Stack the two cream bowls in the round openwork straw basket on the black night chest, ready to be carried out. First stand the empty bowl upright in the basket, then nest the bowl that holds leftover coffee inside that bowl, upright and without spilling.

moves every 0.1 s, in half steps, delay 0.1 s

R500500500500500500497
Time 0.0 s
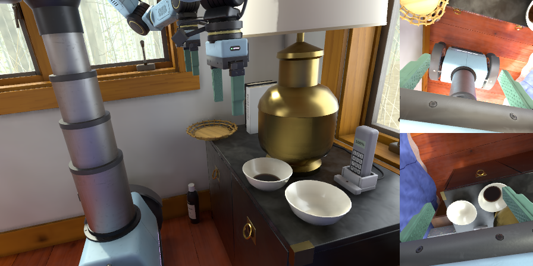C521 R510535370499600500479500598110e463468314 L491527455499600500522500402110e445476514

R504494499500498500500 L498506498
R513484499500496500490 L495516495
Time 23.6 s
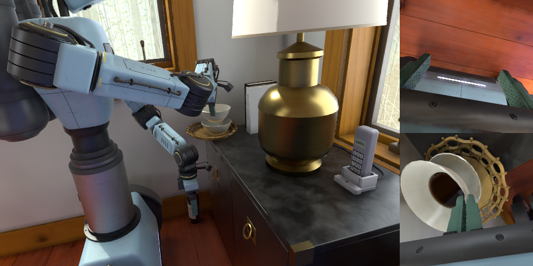C521 R508577496508593536482537409003e491532403 L478652442499600500522500402110e436573498

R502502500
R502508500
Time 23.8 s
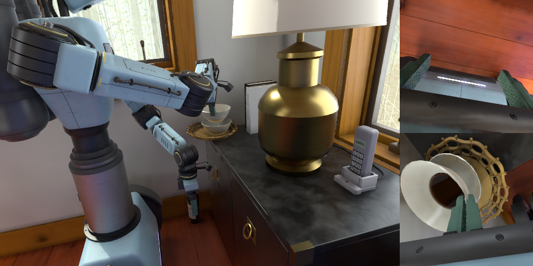C521 R508577496508593536482537409003e491532403 L478652442499600500522500402110e436573498

R500518500
R500524498
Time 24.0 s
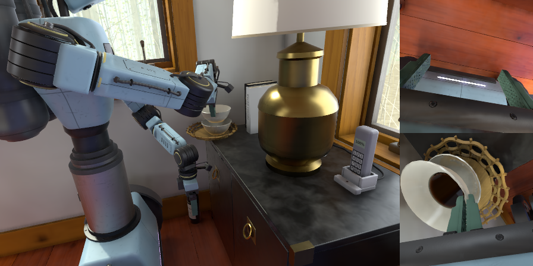C521 R508579496508593536482537409003e491533403 L478652442499600500522500402110e436573498

R502526498
R502524500
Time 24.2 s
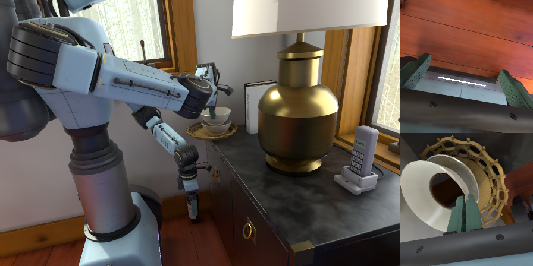C521 R508582496508593536482537409003e490535403 L478652442499600500522500402110e436573498

R500522500
R500520500
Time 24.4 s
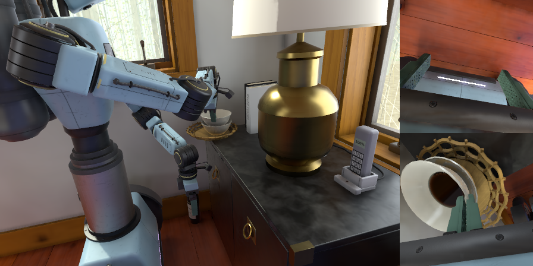C521 R508585496508593536482537409003e489536403 L478652442499600500522500402110e436573498

R502518500
R500514502
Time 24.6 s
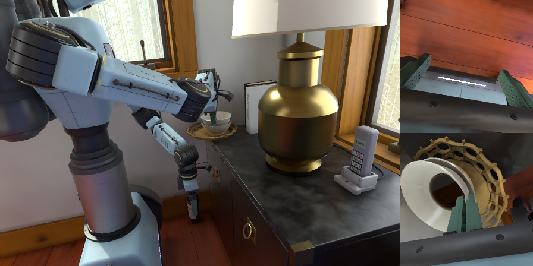C521 R508587496508593536482537409003e489536403 L478652442499600500522500402110e436573498

R498510502
R500508500
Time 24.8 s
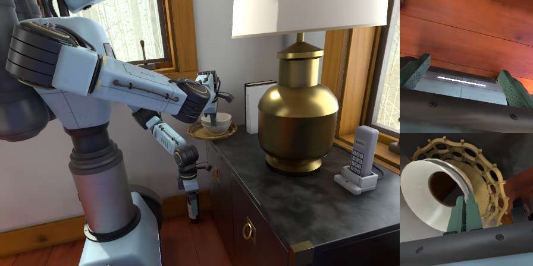C521 R508589496508593536482537409003e488537403 L478652442499600500522500402110e436573498

R500506500
R500502500
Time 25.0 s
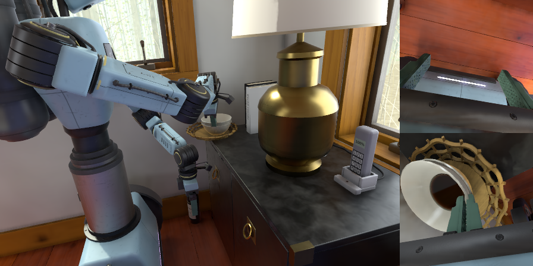C521 R508589496508593536482537409003e488537403 L478652442499600500522500402110e436573498

R500500500
hold
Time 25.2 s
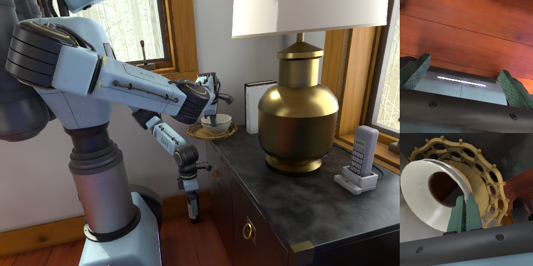C521 R508590496508593536482537409003e488537403 L478652442499600500522500402110e436573498

hold
R500500500498500500510
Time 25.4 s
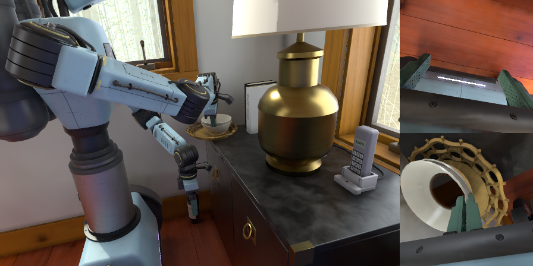C521 R508590496508593536482537409003e488537403 L478652442499600500522500402110e436573498

R500500500498500500508
hold
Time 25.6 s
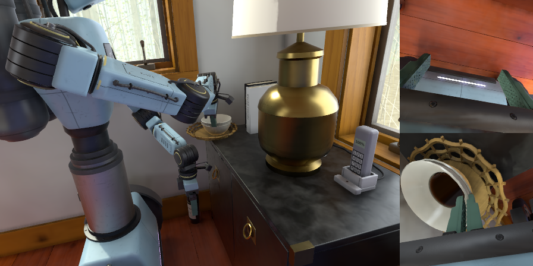C521 R508589496508593535482536408011e488537404 L478652442499600500522500402110e436573498

hold
R500498498502500500507
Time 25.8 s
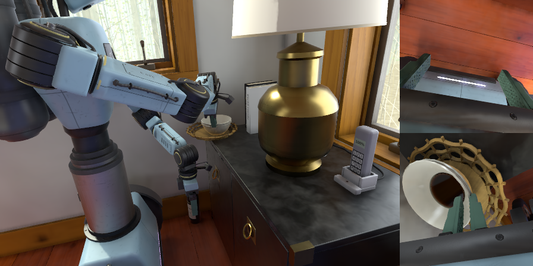C521 R508590496508593535482536408011e488537404 L478652442499600500522500402110e436573498

R500494498
R499488496500500500512
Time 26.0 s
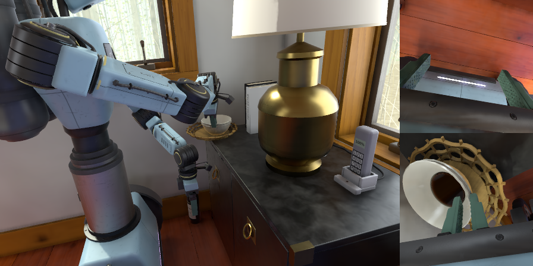C521 R508589496508593536482537409018e488537403 L478652442499600500522500402110e436573498

R497480493
R498470489500500500510
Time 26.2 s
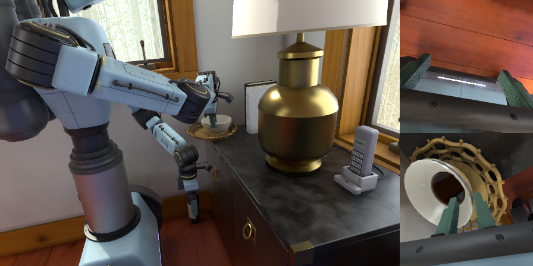C521 R508587495508593535482536409026e489537402 L478652442499600500522500402110e436573498

R497460485
R496448481500500500519
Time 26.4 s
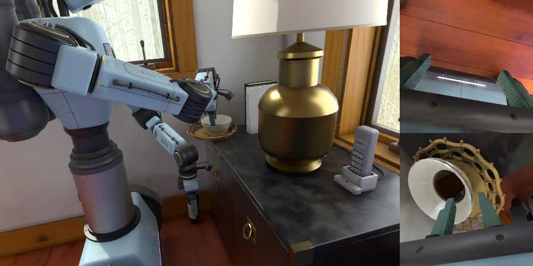C521 R508583494508593536482536409036e491536400 L478652442499600500522500402110e436573498

R495436476
R495432474500500500526
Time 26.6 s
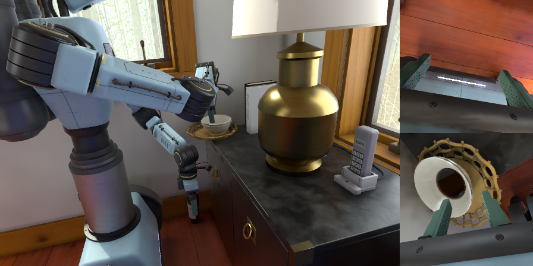C521 R507576491508593536482537409055e493534398 L478652442499600500522500402110e436573498

R495432474
R495440476500500502527
